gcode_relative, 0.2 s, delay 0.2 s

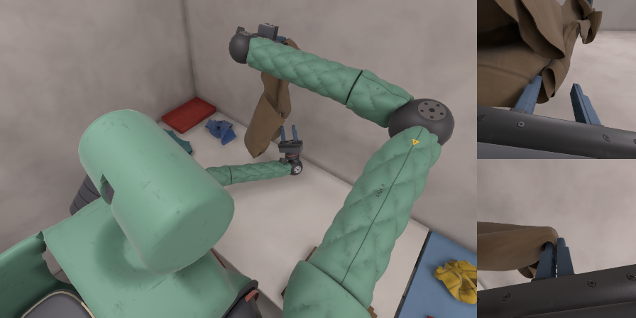R 812 267 745, 98 -1 -21, 21 0 98, 4. L 890 223 325, 15 42 89, 27 -89 37, 46. Base. Camera 19 -218 1124, 52 45 -73, 65 -76 0

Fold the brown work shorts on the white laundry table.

T1 G91 G1 X0.0 Y0.0 Z0.0 A0.0 B0.0 C0.0 S0.0
